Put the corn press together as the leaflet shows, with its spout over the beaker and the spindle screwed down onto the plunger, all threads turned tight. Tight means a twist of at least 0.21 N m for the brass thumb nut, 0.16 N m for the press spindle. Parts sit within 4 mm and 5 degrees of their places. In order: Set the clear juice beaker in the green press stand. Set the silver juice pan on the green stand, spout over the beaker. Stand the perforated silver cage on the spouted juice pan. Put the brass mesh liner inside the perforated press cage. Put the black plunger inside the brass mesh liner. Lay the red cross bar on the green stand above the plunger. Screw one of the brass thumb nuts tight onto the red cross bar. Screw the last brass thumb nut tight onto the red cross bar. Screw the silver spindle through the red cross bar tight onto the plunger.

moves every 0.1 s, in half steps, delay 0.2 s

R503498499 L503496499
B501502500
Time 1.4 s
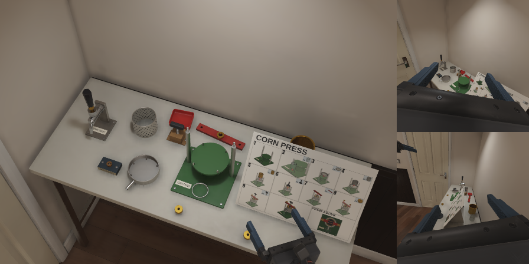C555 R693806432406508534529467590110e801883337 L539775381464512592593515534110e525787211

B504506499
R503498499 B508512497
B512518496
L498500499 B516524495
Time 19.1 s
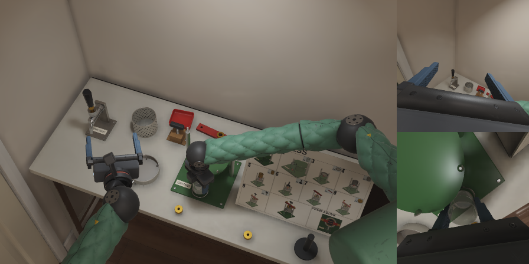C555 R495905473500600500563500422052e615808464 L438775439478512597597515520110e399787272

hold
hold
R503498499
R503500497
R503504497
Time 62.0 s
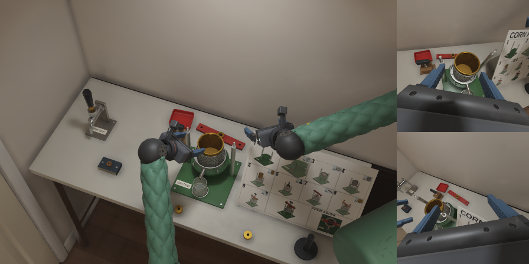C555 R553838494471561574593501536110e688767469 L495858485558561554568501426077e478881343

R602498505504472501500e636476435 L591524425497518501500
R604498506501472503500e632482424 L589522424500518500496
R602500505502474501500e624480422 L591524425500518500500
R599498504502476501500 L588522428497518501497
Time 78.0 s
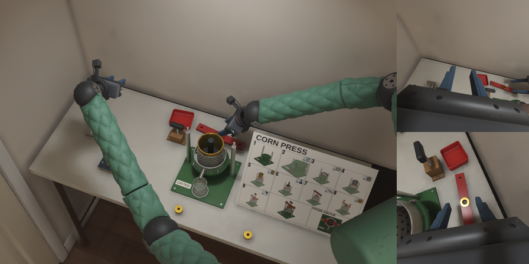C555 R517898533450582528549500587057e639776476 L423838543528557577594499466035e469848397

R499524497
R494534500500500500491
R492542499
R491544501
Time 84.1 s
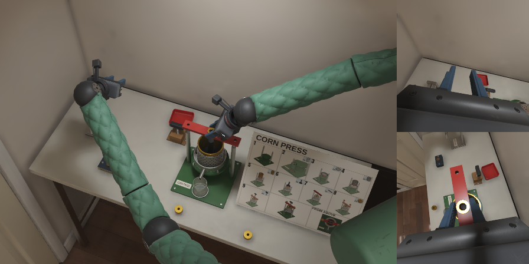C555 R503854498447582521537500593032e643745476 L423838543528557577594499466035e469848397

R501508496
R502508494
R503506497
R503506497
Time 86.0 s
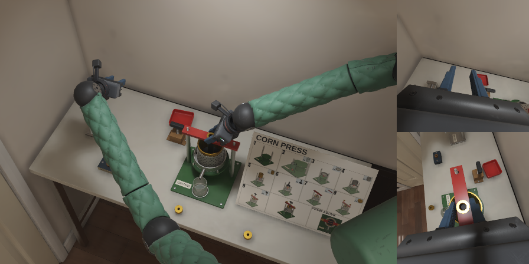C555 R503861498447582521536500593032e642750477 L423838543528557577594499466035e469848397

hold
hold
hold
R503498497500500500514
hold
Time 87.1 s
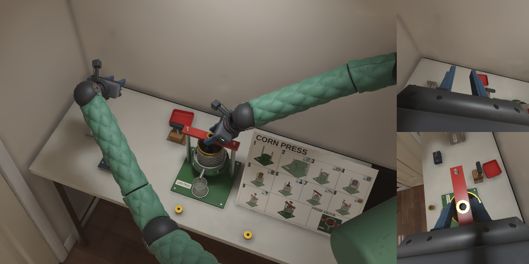C555 R503861498447582521536500593046e642750477 L423838543528557577594499466035e469848397

R508472490
R514462486498502499503
R522462470495504496500
R530470451495508492500
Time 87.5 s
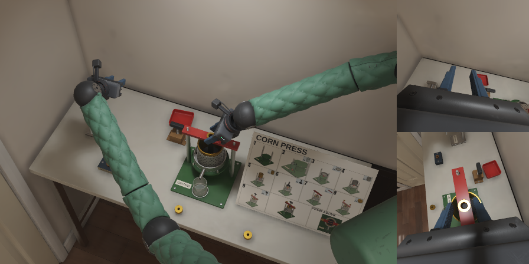C555 R504856497447582520536500593046e643747477 L423838543528557577594499466035e469848397

R538490431491512488500
R541506415488514485500
R546518402485516484500e487496500
R548522398483516481504
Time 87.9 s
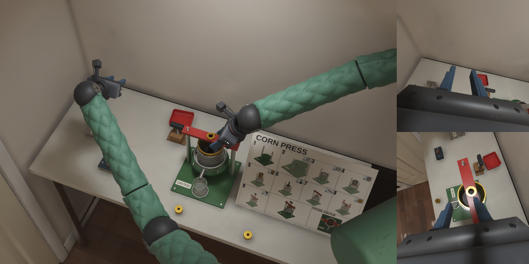C555 R511854484455587519543503590049e646742476 L423838543528557577594499466035e469848397

R550522399485516482500
R551524395485516482500
R548528403485518482500
R547538406483518481500
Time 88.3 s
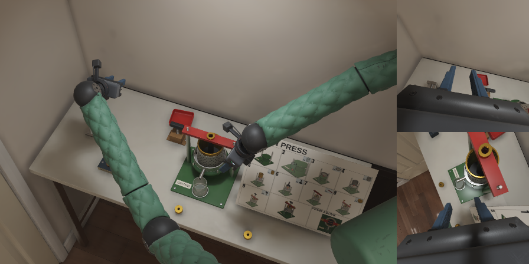C555 R521859461469594513556506583053e645741476 L423838543528557577594499466035e469847397

R541550417485518482500
R538562424488518481503e461542503
R534576436490518481500e457552501
R530586441490518481500e455564501 Le498488512
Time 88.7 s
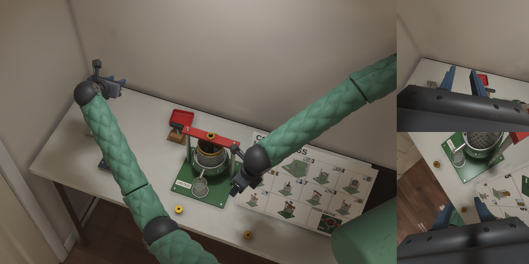C555 R529871444484598507567506574056e639747477 L423838543528557577594499466035e469847397

R529594444490518481500
R527586448492516482500
R527584448492512487500
R523566459495508492500
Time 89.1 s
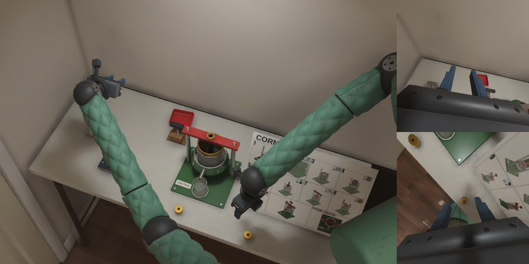C555 R534888435495600502575502566056e631761476 L423838543528557577594499466035e469847397

R518550468498506495500
R511532481
R506514489
hold
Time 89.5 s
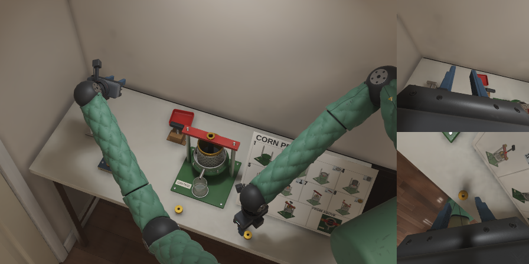C555 R537899428500600500578500562056e628770475 L423838543528557577594499466035e469848397

hold
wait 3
R500498500
hold
hold
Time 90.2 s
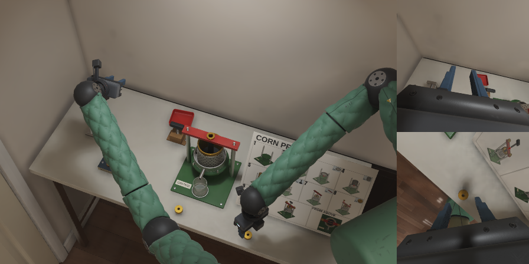C555 R537900428500600500578500562056e628771475 L423838543528557577594499466035e469848397

hold
R503502499500500500497
R503510499500500500494
R503524499
R504534499500500500495e504542495
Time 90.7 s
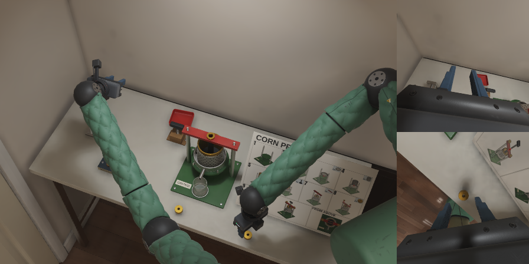C555 R537900428500600500578500562056e627772475 L423838543528557577594499466035e469848397

R504540499e506550494
R504540499e503548492
R503534499e503542492
R501528496e509544493
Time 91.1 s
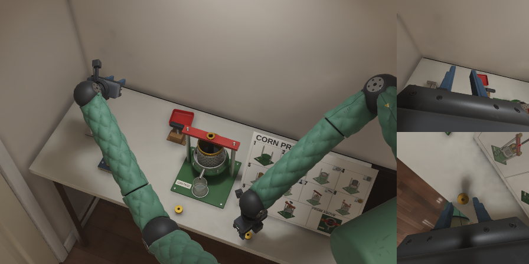C555 R537908428500600500578500562046e628779474 L423838543528557577594499466035e469848397

R503518499e515544493
R503508499500500500497e517538493
R503502499e512524496
hold
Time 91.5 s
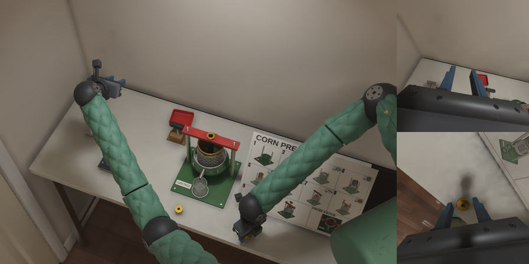C555 R537914429500600500578500562046e631787473 L423838543528557577594499466035e469848397

hold
hold
hold
hold
R503498499500500500473
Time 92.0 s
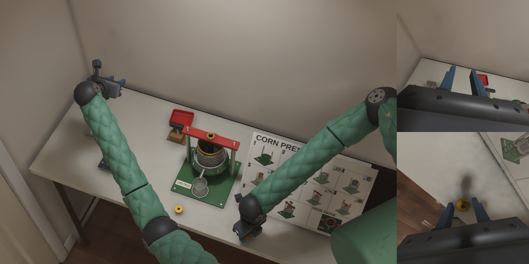C555 R537914429500600500578500563043e632788473 L423838543528557577594499466035e469848397

hold
hold
hold
hold
hold
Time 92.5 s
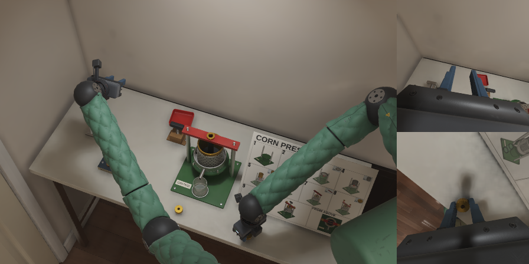C555 R537914429500600500578500562029e632788473 L423838543528557577594499466035e469848397

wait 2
R503488499
R502478501
R504458508
R503440514
R503420527
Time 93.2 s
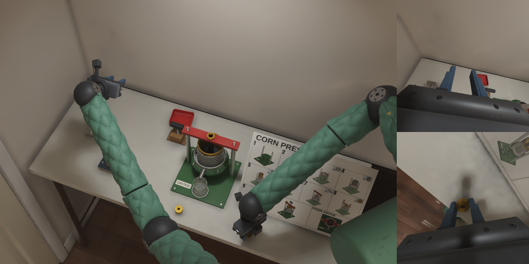C555 R537910429500600500578500563029e633785474 L423838543528557577594499466035e469848397

R502408535
R503400544
R504398548e524424509
R503396550
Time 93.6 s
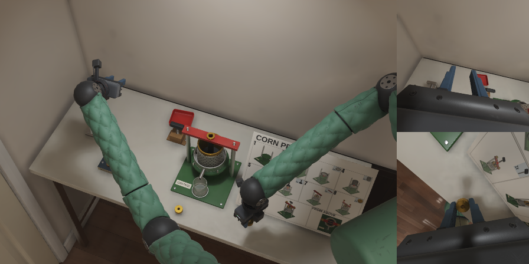C555 R538892437500600500578500562029e638772476 L423838543528557577594499466035e469848397

R503396550
R501394549
R502398552
R502402554e529446498
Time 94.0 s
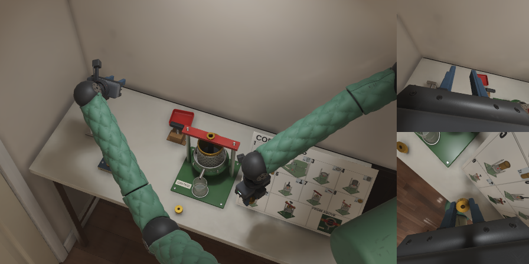C555 R538871447500600500578500563029e645756477 L423838543528557577594499466035e469848397

R500410559e520450497
R496428569e516464497
R490448579e503486499
R482470591e496502501
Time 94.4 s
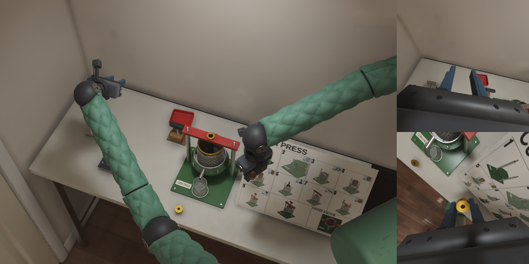C555 R537853460500600499578500563029e651744476 L423837543528557577594499466035e469847397

R475486597e478518503
R467500590e463524503
R460502581
R460508558
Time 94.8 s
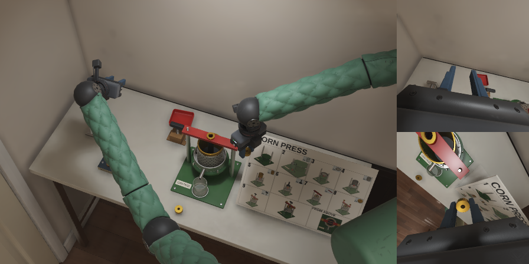C555 R532850480501600499578500562029e649745476 L423838543528557577594499466035e469847397

R467512539
R481512518
R494510504
R503504499
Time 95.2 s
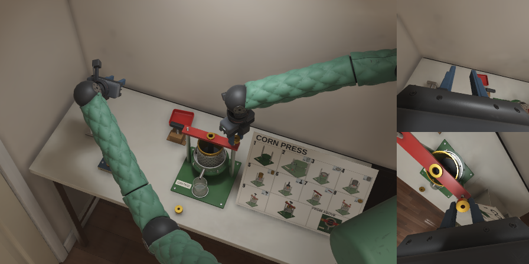C555 R525853489501600499578500563029e642748477 L423838543528557577594499466035e469848397

hold
hold
hold
R501498498
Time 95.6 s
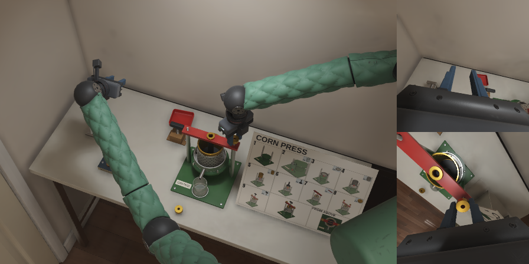C555 R525854489500600499578500562029e642749477 L423838543528557577594499466035e469848397

R501500498
R503504499
R504506499502500501500
R504508499
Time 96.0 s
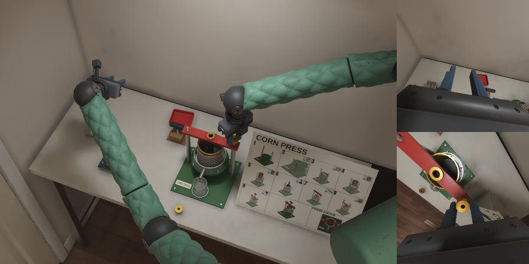C555 R524854489500600499578500563029e641750477 L423838543528557577594499466035e469848397

R503508499
R501508498
R503496497 L503496497
hold
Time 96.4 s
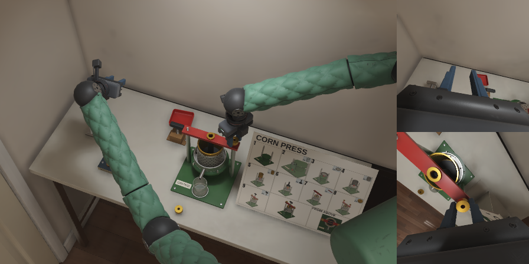C555 R525856489500600500578500562029e641751477 L423838543528557577594499466035e469848397

hold
hold
R503496499
hold
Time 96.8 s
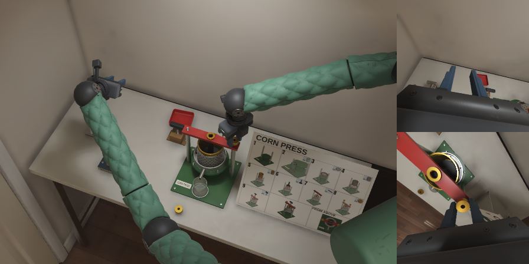C555 R525856489500600500578500563029e641751477 L423838543528557577594499466035e469848397

hold
R501498498
R501500498
R501504496
R501508496
R503510497
R503506499
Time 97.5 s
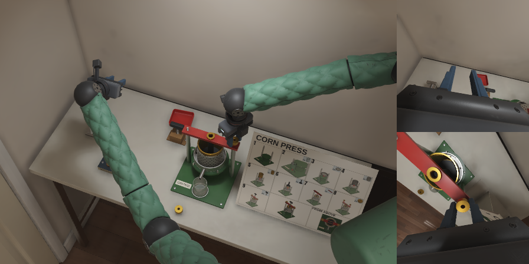C555 R525857489500600500578500562029e641752477 L423838543528557577594499466035e469848397

R503496499 L503496497
hold
hold
hold
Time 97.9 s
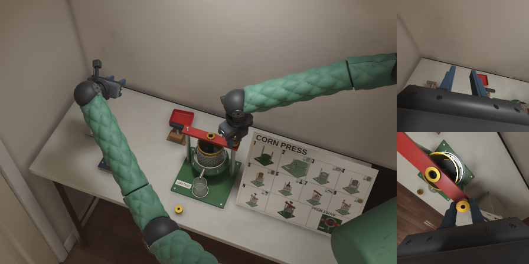C555 R525858489500600500578500562029e641752477 L423838543528557577594499466035e469848397

hold
hold
R501496498500524500504
R501496498500552500500
R501496498500580500500e487508500
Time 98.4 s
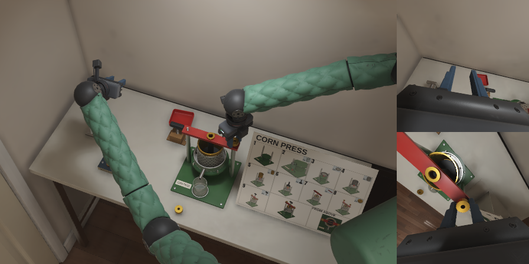C555 R525858489500600500579500561029e641752477 L423838543528557577594499466035e469848397

R501496496500600500500
R501496496500612500500e487506500
R501496496500618500500
R501496496500616500500e489510500
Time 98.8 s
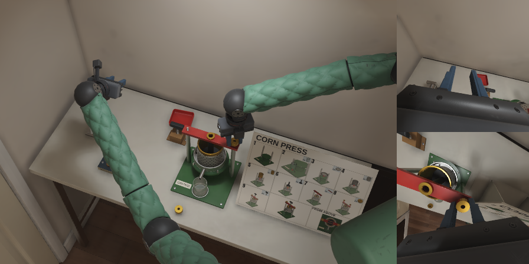C555 R525858489500600500600500506029e641751477 L423838543528557577594499466035e469848397

R501496496500616500500e489510500
R501496496500616500500e487504500
R501496496500616500500e487508500
R499496496500616500500e487506500
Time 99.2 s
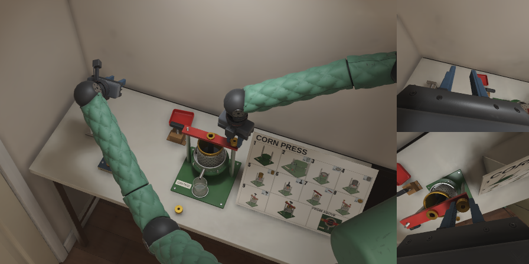C555 R525858489500600500572500430029e641750477 L424838543528557577594499466035e470848397

R499496496500614500500e487506500
R499496496499614502500e483506500
R499496496499616502500
R499496496499614502500e483508500
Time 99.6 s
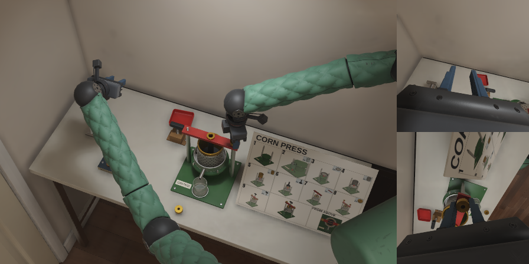C555 R525858489500600500487500401029e640748477 L424838543528557577594499466035e469848397

R499496496499616502500
R499496496500614500500e481504499
R499496496497616501500
R499496496499614502500e483506500
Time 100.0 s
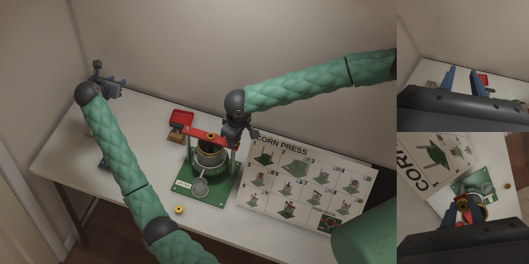C555 R525858489500600500418500443029e639746476 L424838543528557577594499466035e469848397

R499496496499616502500e483506500
R499496497499618502500e481502499
R499496497499614502500
R499496497499614502500e481504499
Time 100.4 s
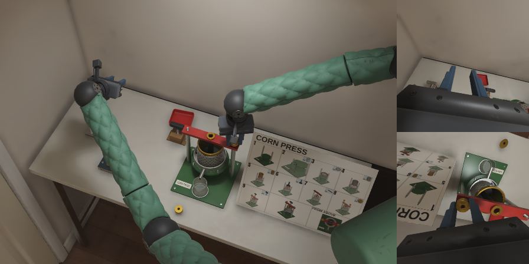C555 R525858489500600500401500511029e637744476 L423838543528557577594499466035e469848397

R499496497499614502500
R499498497500606500510e481504499
R499498497500532500500
R499498497499446502500e511556506
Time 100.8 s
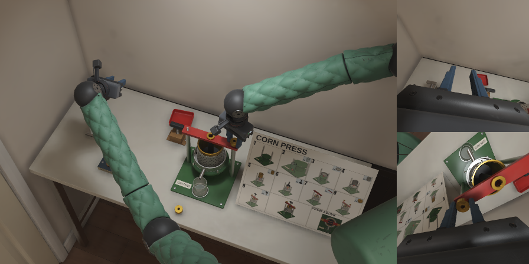C555 R525858489500600500439500579029e636741476 L423838543528557577594499466035e469848397

R503498497499396502500
R507496498500384500500
R506494500502382501500e497524501
R503496497500384500500
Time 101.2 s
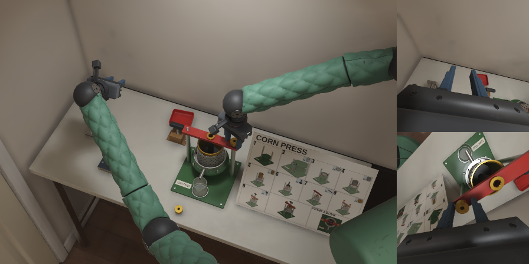C555 R524858489500600500415500553039e639748477 L423838543528557577594499466035e469848397

R501496496500382500500e491524501
R501496496500382500500
R503498499500384500500e496520501
R503498499500386500500
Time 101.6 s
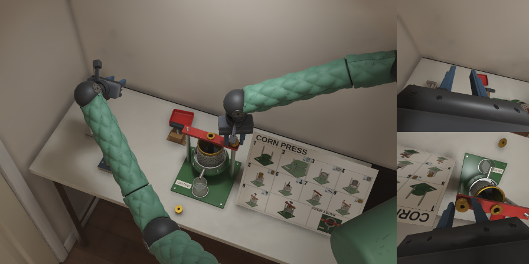C555 R525858489500600500404500472039e640750477 L423838543528557577594499466035e469848397

R503496499502382501500e489516500
R503496499499384502500
R503496499500384500500e489516500
R503496499500386500500
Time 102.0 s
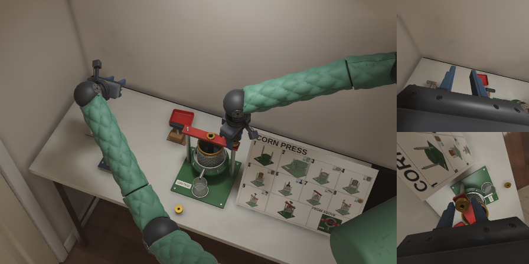C555 R525858489500600500456500410039e641751477 L423838543528557577594499466035e469848397

R503498497502384501500e489516500
R503498497502384501500
R503496499500384500500e489516500
R503496499500384500500
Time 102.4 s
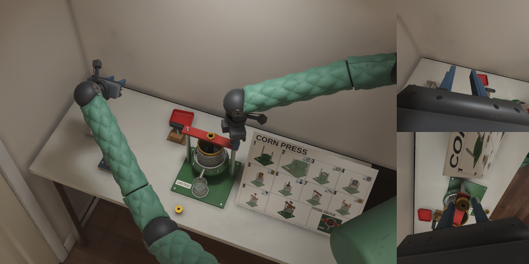C555 R525858489500600500536500407039e641752477 L423838543528557577594499466035e469849397

R503498497500384500500e489518500
R504500495500384500500
R503496499499382502500e489516500
R503498499499382502500
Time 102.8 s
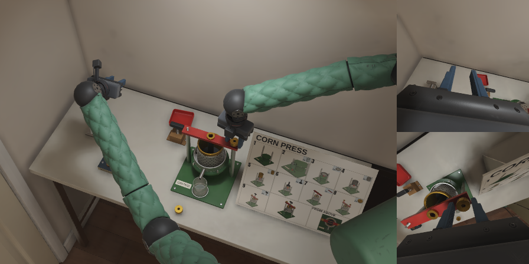C555 R525858489500600500596500473039e642753477 L423838543528557577594499466035e469848397

R503496499502386501500e489514500
R503498497502402501500
R503494499502424501500
R503496499500454500500
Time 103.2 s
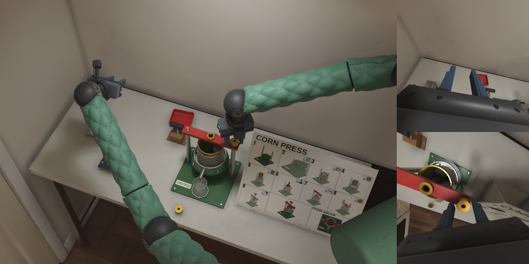C555 R525858489500600500590500544039e642754477 L423838543528557577594499466035e470847397

hold
hold
hold
R503498497500524500484e487508500
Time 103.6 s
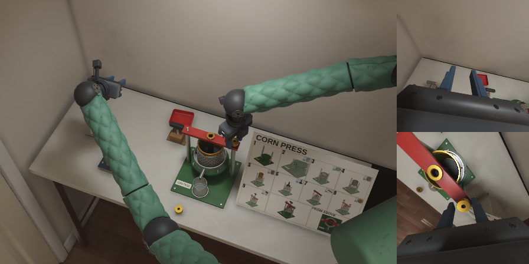C555 R525858489500600500575500567039e642755477 L423838543528557577594499466035e470848397

R503498497500552500500
R503496499500582500500e487508500
R503498499500602500500
R501498496500614500500e487510500
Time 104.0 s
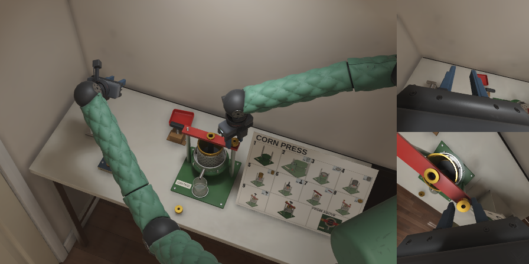C555 R525858489500600500588500547029e642754477 L423838543528557577594499466035e470847397

R501498496500616500500e487508500
R501498496500618500494
R499498496500616500500e487510500
R499498496500616500500
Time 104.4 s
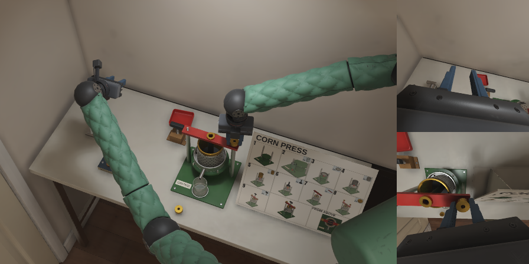C555 R525858489500600500591500459029e642753477 L424838543528557577594499466035e470848397

R499498496500618500500e487508500
R499498496499618502500
R499498497499618502500e487506500
R501498498499616502500
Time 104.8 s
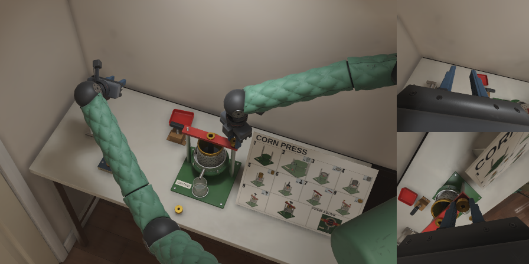C555 R525858489500600500541500409029e641752477 L424838543528557577594499466035e469848397

R501498498500616500500e487506500
R501498496498616499500
R501498496498616499500e487508500
R501498496499618502500
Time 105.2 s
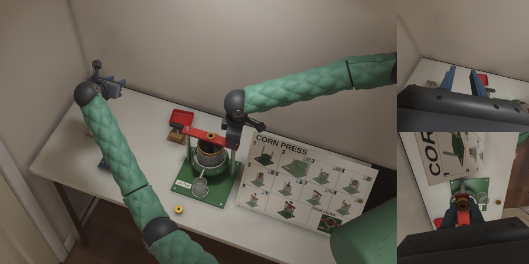C555 R525858489500600500460500408029e641751477 L423838543528557577594499466035e469848397

R502498494500618500500e489510500 L503494497
R502498494500616500500e489508500
R502498494499616502500e483504500
R500498494499616502500
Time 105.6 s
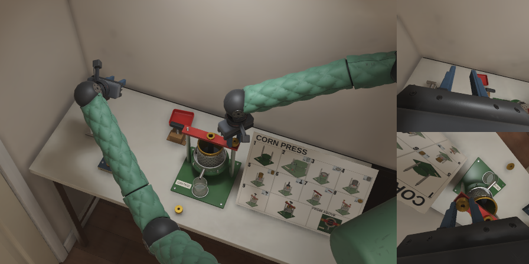C555 R525858490500600500402500478029e640749477 L423837543528557577594499466035e470847397

R500498494498616499500e487510500
R499498496497616501500
R499498496499616502500e483508500
R499498496500606500510
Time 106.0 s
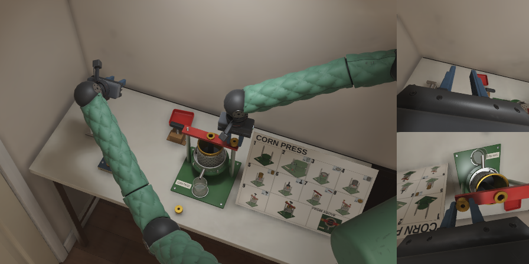C555 R525858490500600500413500549029e639748477 L424838543528557577594499466035e469848397

R499496496500536500500
R499496496499446502500e491520501
R503498499499396502500
R504498499499384502500e497522501
